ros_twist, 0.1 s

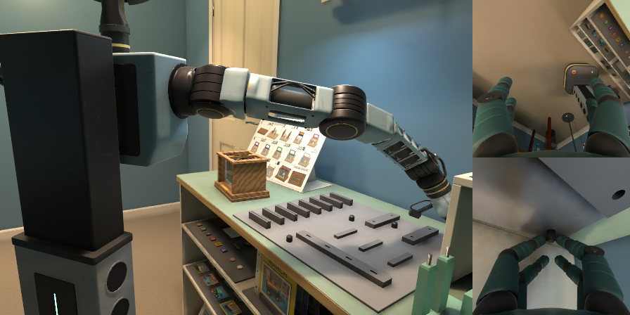R 327 -832 855, -3 -62 -78, 100 -4 -1, 13, tips 19 -15 131, 19 14 132, -19 13 131, -19 -11 131. L 385 420 1133, 0 0 -100, 0 -100 0, 112, tips 19 66 131, 19 -66 131, -19 -66 131, -19 66 131. Base. Camera -537 -507 1203, 92 33 -21, 34 -94 2

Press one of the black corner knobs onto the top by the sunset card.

right_twist: {linear: {x: 0.000, y: 0.000, z: 0.000}, angular: {x: 0.00, y: 0.00, z: 0.00}}
right_gripper: {position: 0.015}
right_thumb: {thumb_x: 0.000, thumb_y: 0.000, thumb_z: 0.000}
right_index: {index_x: 0.000, index_y: 0.000, index_z: 0.000}
right_middle: {middle_x: 0.000, middle_y: -0.011, middle_z: 0.000}
right_ring: {ring_x: 0.000, ring_y: 0.013, ring_z: 0.000}
left_twist: {linear: {x: 0.000, y: 0.000, z: 0.000}, angular: {x: 0.00, y: 0.00, z: 0.00}}
left_gripper: {position: 0.112}
left_thumb: {thumb_x: 0.000, thumb_y: 0.000, thumb_z: 0.000}
left_index: {index_x: 0.000, index_y: 0.000, index_z: 0.000}
left_middle: {middle_x: 0.000, middle_y: 0.000, middle_z: 0.000}
left_ring: {ring_x: 0.000, ring_y: 0.000, ring_z: 0.000}
cmd_vel: {linear: {x: 0.000, y: 0.000}, angular: {z: 0.00}}
